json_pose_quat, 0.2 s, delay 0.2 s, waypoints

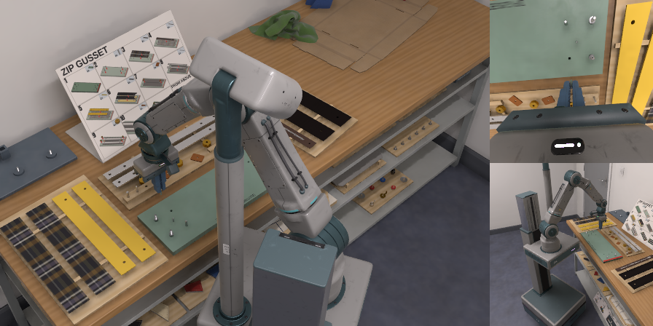R 201 460 82, 1 1 -100, -87 49 0, 4. Base. Camera -816 -141 1379, 65 23 -72, 34 -94 0
{"arm": {"position": [0.201, 0.460, 0.082], "rotation": [0.008, -0.507, 0.862, 0.002], "gripper": 0.004}, "base": [0.000, 0.000, 0.000]}

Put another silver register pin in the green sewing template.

{"arm": {"position": [0.181, 0.424, 0.063], "rotation": [0.007, -0.512, 0.859, 0.001], "gripper": 0.000}, "base": [0.000, 0.000, 0.001]}
